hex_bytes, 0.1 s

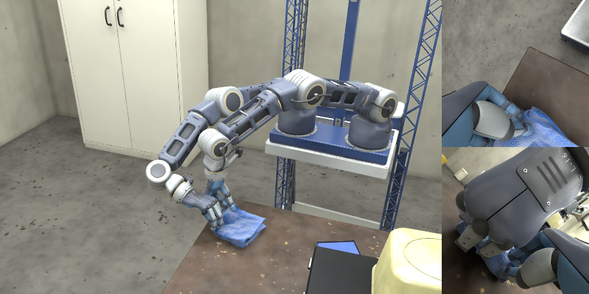R -18 763 955, 43 87 -25, 75 -50 -44, 4, tips 12 29 105, 18 46 107, 3 46 106, -11 39 102. L 15 762 1021, 55 77 -33, 66 -64 -39, 4, tips 11 -25 106, 14 -41 105, 3 -42 105, -11 -40 102. Camera 1618, -1 48 88, 100 1 0

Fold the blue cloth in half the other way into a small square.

8027F9808800800800FFF800800800800800800800800800800800800800800800800800800FFF800800800800800800800800800800800800
